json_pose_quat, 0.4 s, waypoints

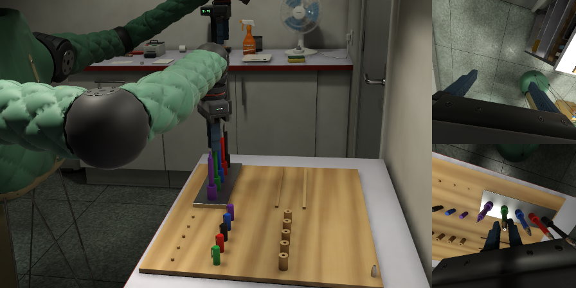R 619 23 147, 0 0 -100, -47 88 0, 17. L 538 692 320, 0 0 -100, 0 -100 0, 110. Base. Camera 842 -1095 555, -18 92 -34, 98 18 -4
{"right": {"position": [0.619, 0.023, 0.147], "rotation": [0.001, 0.244, -0.970, 0.000], "gripper": 0.017}, "left": {"position": [0.538, 0.692, 0.320], "rotation": [0.000, 1.000, 0.001, -0.001], "gripper": 0.110}, "base": [0.000, 0.000, 0.000]}

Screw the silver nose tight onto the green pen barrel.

{"right": {"rotation": [0.002, 0.332, -0.943, 0.000], "gripper": 0.000}, "left": {"rotation": [0.000, 1.000, 0.000, 0.000]}}
